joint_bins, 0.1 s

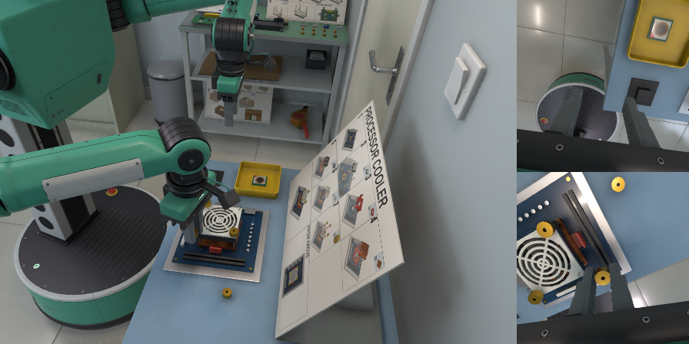R joints 95 47 -93 92 -87 91 -132, 636 -278 101, 0 0 -100, -5 -100 0, 17. L joints 103 29 -96 103 101 -87 88, 552 72 139, 0 -1 -100, 25 -97 1, 48. Torso joints 501. Camera 909 -685 675, -26 71 -66, 93 37 4

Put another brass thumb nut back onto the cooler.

127 125 129 130 127 128 108 22 128 128 128 128 128 128 128 112 128
